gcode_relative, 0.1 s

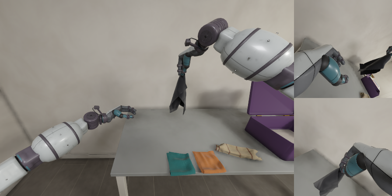R 890 -214 1271, 20 4 -98, 96 18 21, 0, tips 21 54 151, 30 66 154, 6 64 153. L 856 101 1003, -12 -98 -13, -99 12 0, 44, tips 21 -26 153, 30 -90 155, 6 -90 155. Base. Head 0 24. Camera 237 0 1396, 91 0 -41, 0 -100 0

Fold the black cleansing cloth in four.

T1 G91 G1 X-5.2 Y14.1 Z2.4 A-0.2 B0.3 C0.5 S0.0
T2 G91 G1 X0.7 Y-6.9 Z1.1 A-2.8 B0.1 C-0.1 S43.8
